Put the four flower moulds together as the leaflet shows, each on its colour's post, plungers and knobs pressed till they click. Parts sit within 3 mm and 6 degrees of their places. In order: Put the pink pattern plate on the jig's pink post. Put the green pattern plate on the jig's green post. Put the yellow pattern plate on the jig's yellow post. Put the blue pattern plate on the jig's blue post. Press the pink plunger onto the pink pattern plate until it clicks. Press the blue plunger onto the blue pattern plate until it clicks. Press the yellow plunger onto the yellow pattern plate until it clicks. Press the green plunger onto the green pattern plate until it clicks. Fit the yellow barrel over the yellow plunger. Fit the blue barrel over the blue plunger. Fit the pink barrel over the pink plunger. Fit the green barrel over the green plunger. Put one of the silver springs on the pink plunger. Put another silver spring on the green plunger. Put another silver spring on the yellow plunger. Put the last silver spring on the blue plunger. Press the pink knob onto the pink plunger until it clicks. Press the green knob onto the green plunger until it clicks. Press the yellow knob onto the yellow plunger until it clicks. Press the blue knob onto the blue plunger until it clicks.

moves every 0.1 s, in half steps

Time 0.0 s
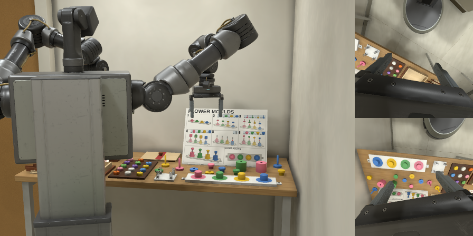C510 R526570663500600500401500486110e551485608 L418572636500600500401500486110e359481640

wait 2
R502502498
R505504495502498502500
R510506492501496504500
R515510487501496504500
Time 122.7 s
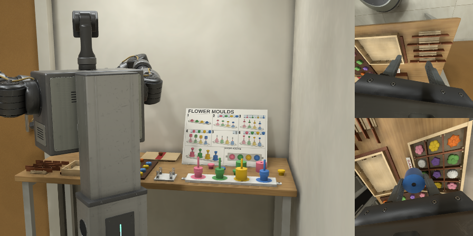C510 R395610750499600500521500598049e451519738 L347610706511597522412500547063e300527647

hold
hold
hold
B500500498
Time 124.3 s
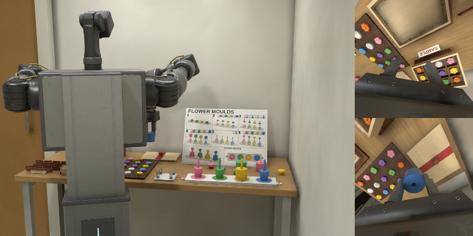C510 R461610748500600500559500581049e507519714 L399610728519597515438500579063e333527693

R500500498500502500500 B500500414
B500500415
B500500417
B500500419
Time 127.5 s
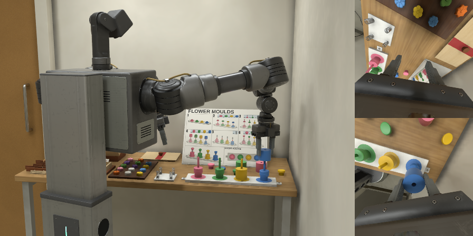C510 R589613662499600500595501531049e579521606 L481610717525597501496500600063e406528727

R500542500
R498526502
R498514500
hold
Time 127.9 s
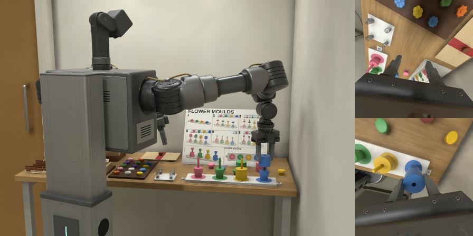C510 R589618662500600500595500531049e580524607 L481610717525597501496500600063e406528727

R500502500
hold
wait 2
R498508500
R498516498
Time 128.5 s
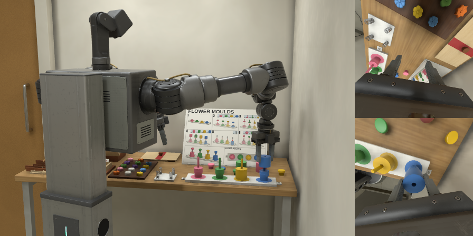C510 R588619662500600500595500531049e580525607 L481610717525597501496500600063e406528727

R498518498
R498514498
R498510500
R498508500
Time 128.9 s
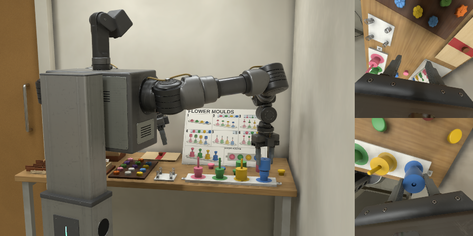C510 R588622662500600500595500531049e580526607 L481610717525597501496500600063e406528727

R500506502
hold
R500500500
hold
hold
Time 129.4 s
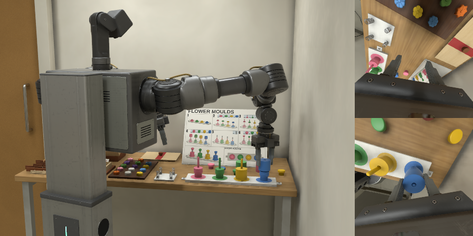C510 R588623662500600500595500531049e580527607 L481610717525597501496500600063e406528727

hold
R500524500
R500548500
R500556500e503542505
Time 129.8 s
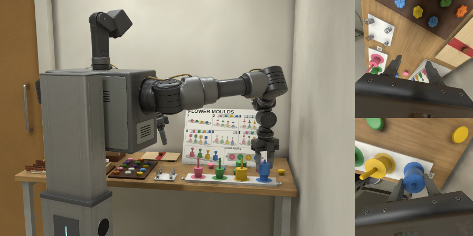C510 R588628662500600500595501531049e580529608 L481610717525597501496500600063e406528727

R500542502
R500526500
R500514500
hold
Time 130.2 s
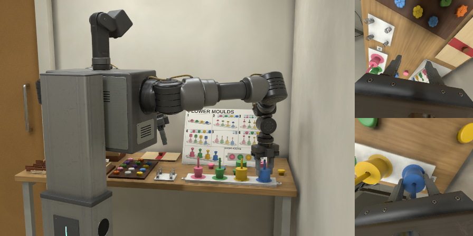C510 R589633662500600500595500531049e580534609 L481610717525597501496500600063e406528727

R498502500
hold
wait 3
R500500500500500500514
hold
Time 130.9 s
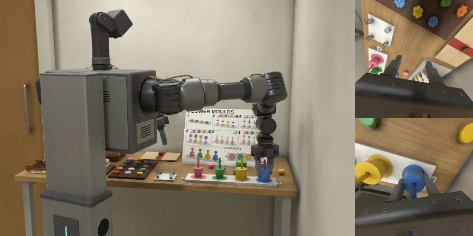C510 R588633662500600500595500531054e580534609 L481610717525597501496500600063e406528727

hold
hold
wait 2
R500468500500500498505
R500434500
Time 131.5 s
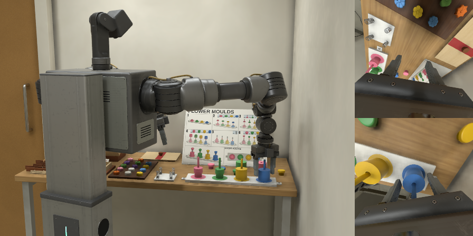C510 R588633662500600500595500531068e580534608 L481610717525597501496500600063e406528727

R500400502
R498390508502502500500
R506412548507506504500
R511452592513510505500
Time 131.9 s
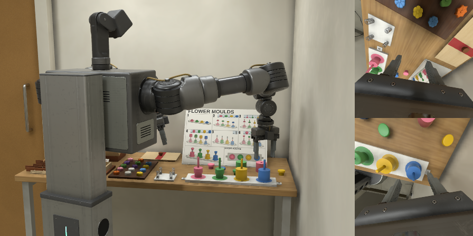C510 R588615663500600502595499531068e580524606 L481610717525597501496500600063e406528727

R516482624515514505500
R517498630518516504500
R517512629518516504500
R516528618518514504500
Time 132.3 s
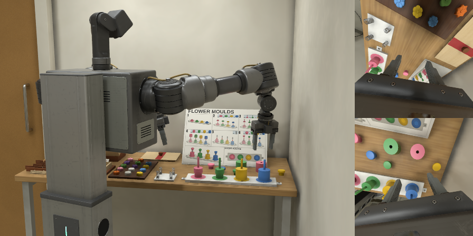C510 R592612689497599513598500520068e574527623 L481610717524597501496500600063e406528727

R515554593518512502500
R512572566516512501500
R509570535512510501500
R503550513
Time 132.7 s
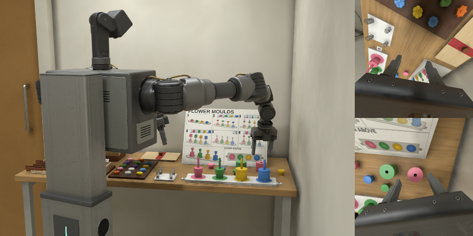C510 R594623703497597523599501513068e569537634 L481610717525597501496500600063e406528727

R500526500504502499500
hold
R500500500
hold
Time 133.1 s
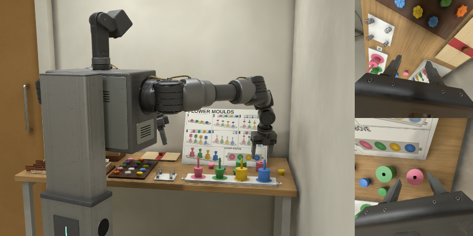C510 R594626703497597525599500512068e569539633 L481610717525597501496500600063e406528727

hold
R500526502
R501548504
R499558504
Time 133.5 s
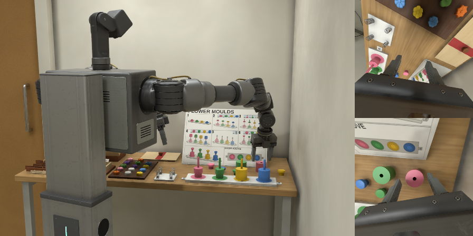C510 R594631704497597525599500512068e568542635 L481610716525597501496500600063e406528727

R502546502500500500477
R500530500
R500514500
hold
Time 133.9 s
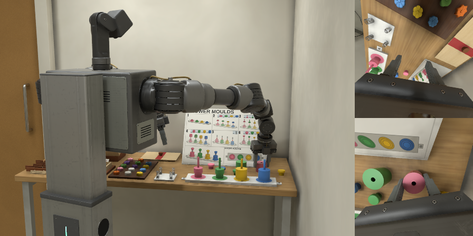C510 R594637704497597525599500512050e567547637 L481610717525597501496500600063e406528727

hold
hold
hold
hold
R500472500
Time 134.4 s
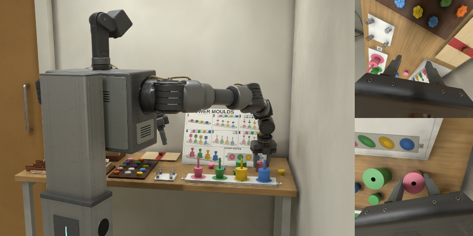C510 R594637704497597524599500512049e566547637 L481610717525597501496500600063e406528727

R500440500
R500402500
R491388496
R472386490
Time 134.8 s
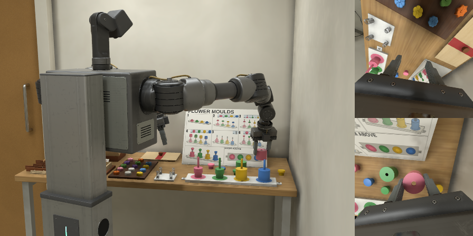C510 R593619704497597525599500512049e569537633 L481610717525597501496500600063e406528727

R447400480e523426450
R424422471
R408442464
R394462461
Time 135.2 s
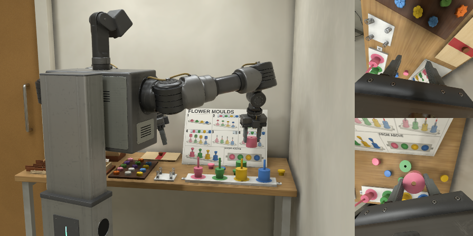C510 R579604699498597525599499512049e574525623 L481610717525597501496500600063e406528727

R386474457
R384488457
R384494459
R384500457
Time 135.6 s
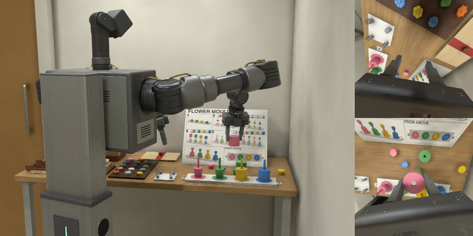C510 R557602690498597525599499512049e576523616 L481610717525597501496500600063e406528727

R384502459
R383506456e492492517
R384510459e485490532
R386514459
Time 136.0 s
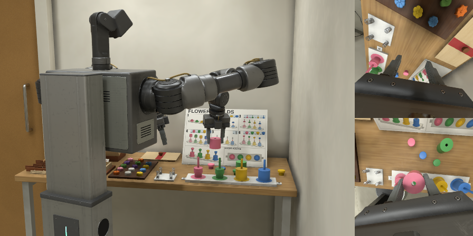C510 R535603682498597525599499512049e575522619 L481610717524597501496500600063e406528727

R394520461
R413534467
R436548476
R464556486
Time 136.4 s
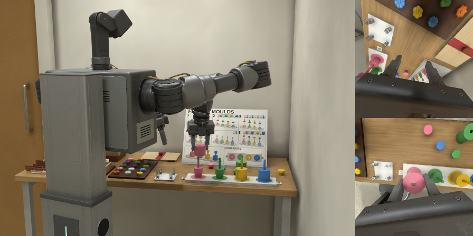C510 R519610676497597525599500512049e571524629 L481610717525597501496500600063e406528727

R485552495
R498542500
R500528500
R500514500
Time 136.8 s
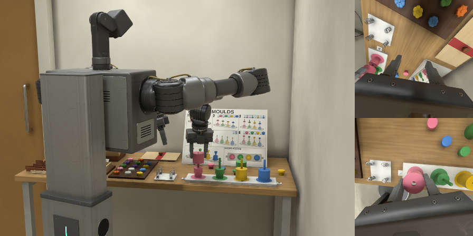C510 R518617676497597525599500512049e570531631 L481610717525597501496500600063e406528727

R500506500
hold
hold
hold
R500508500
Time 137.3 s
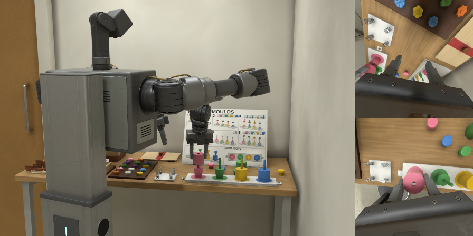C510 R518618676497597525599500512049e570531631 L481610717525597501496500600063e406528727

R500514502
R498518502
R498514502
R500510500
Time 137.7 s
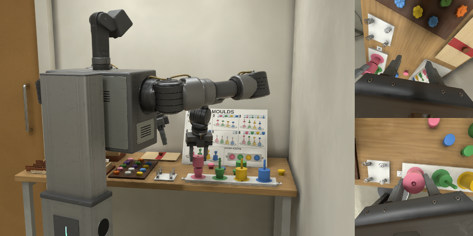C510 R518621676497597525599500512049e570534632 L481610717525597501496500600063e406528727

R500508500
hold
hold
R500500500
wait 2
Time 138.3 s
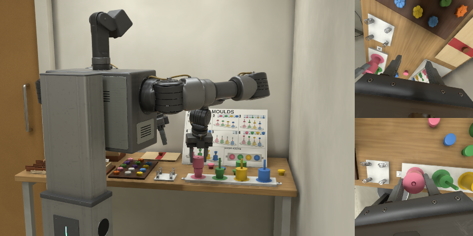C510 R518622676497597525599500512049e570535632 L481610717525597501496500600063e406528727

R500524500e499514506
R500548500e499532504
R500556500e499536504
R500542500e500532500
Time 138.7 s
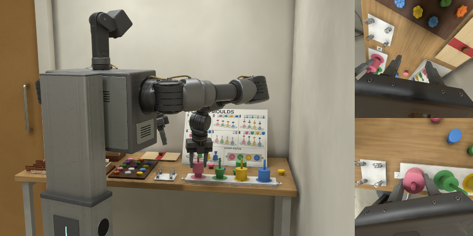C510 R518629676497597524599500512049e570539632 L481610717525597501496500600063e406528727

R500526500
R500516500
hold
hold
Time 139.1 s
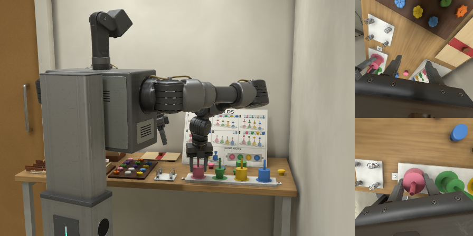C510 R518633676497597525599500512049e570542632 L481610717525597501496500600063e406527727

R500502500500500500514
hold
hold
hold
hold
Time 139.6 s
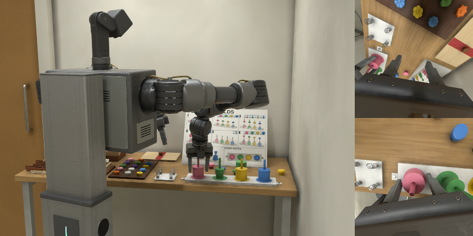C510 R518633676497597525599500512063e570543632 L481610717525597501496500600063e406527727

hold
R500470500500500500505
R500438500
R500404500
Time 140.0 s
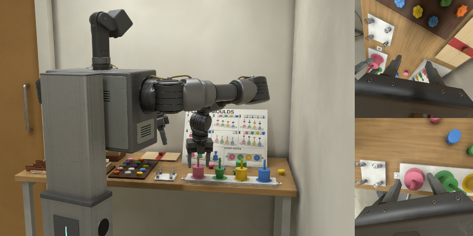C510 R518626676497597525599500512068e570539632 L481610717524597501496500600063e406527727

R503396503
R536414522494496499500
R571450542490492498500e509456475
R597478555488490497500
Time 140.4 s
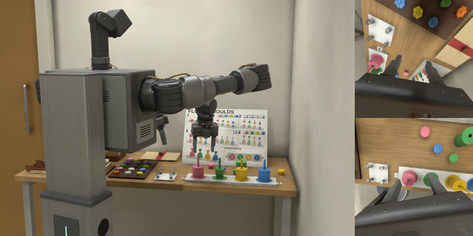C510 R524612680497598522599500514068e571527628 L481610716525597501496500600063e406527727

R602492561488490497500
R603498561488490497500
R602500561488490497500
R602504561488490497500
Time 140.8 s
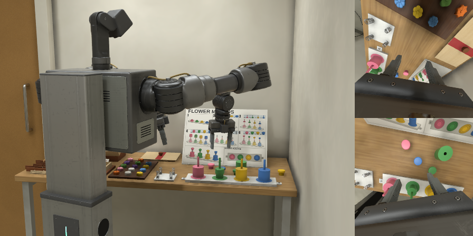C510 R544611692497599514598500521068e571526629 L481610717525597501496500600063e406527727

R602510561489490496500
R602522559487490495500
R595536555489490496500
R576554545489492494500
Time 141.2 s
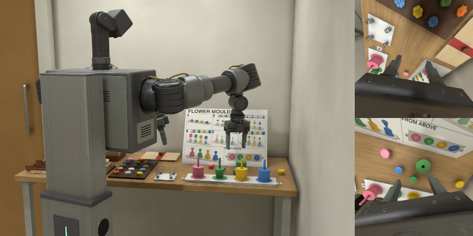C510 R566616704498600504596501528068e563527641 L481610717525597501496500600063e406527727

R554568532491492494500
R529562516
R513546507497496497500
R502526500
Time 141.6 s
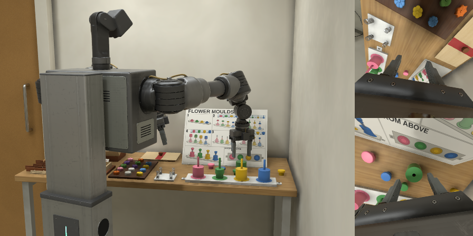C510 R571626708499600500595500531068e554536651 L481610717525597501496500600063e406527727

hold
hold
hold
R500524502
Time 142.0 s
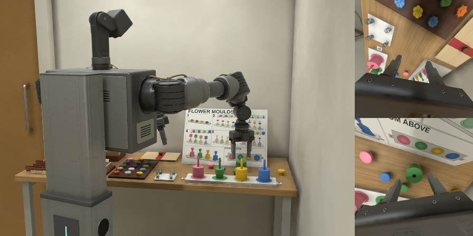C510 R571627708500600500595500532068e554537652 L481610717525597501496500600063e406527727

R500548502
R500558500
R502544500500500500476
R500528500
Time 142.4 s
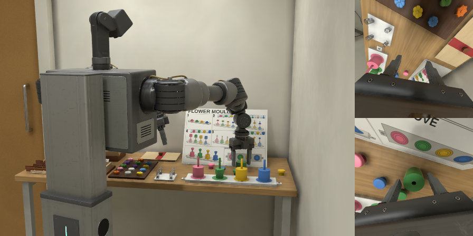C510 R571636708500600500595500532068e552543654 L481610717525597501496500600063e406527727

R498514500
hold
R500502500
hold
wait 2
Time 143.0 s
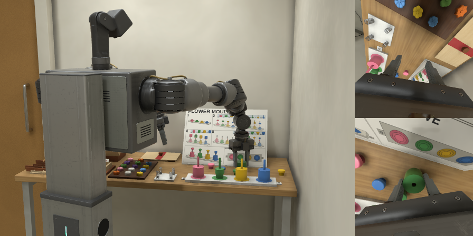C510 R571638708500600500595500532049e551545654 L481610717525597501496500600063e406527727

hold
R500472500
R498438500
R495400495502500498500
R485386483
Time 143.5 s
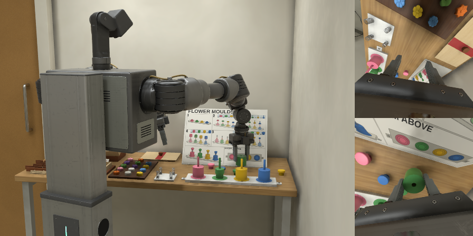C510 R571631708500600500595500532049e554537652 L481610717524597501496500600063e406527727

R476386468
R465396456e537410442
R450418436e539418433
R438440419e540434427
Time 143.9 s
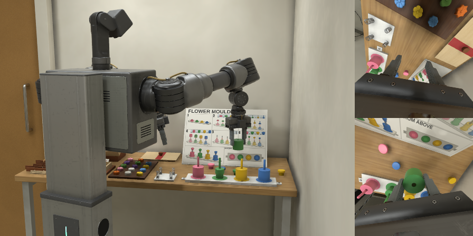C510 R565608700501600501595498532049e562520641 L481610717525597501496500600063e406528727

R428468409e536452430
R422488406e532468435
R423506404e528486445
R427514411e526502454
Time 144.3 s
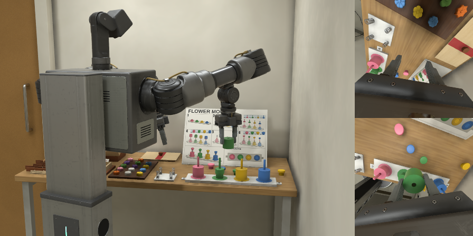C510 R551604682501600501595498532049e569514627 L481610717525597501496500600063e406527727

R440532426e518516473
R456546446e513526488
R476556468e508532502
R490554488
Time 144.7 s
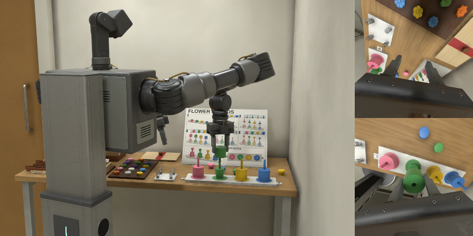C510 R542612671501600501595499532049e572518624 L481610717525597501496500600063e406527727

R498542500
R500530500
R500514500
R500506500
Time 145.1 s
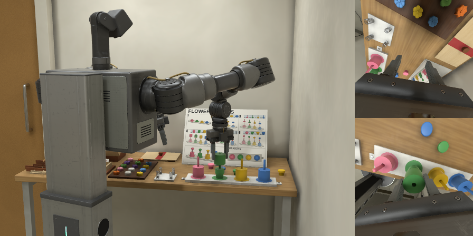C510 R541618671501600500595499532049e572522625 L481610717525597501496500600063e406527727

hold
hold
hold
R498508498
R498516498
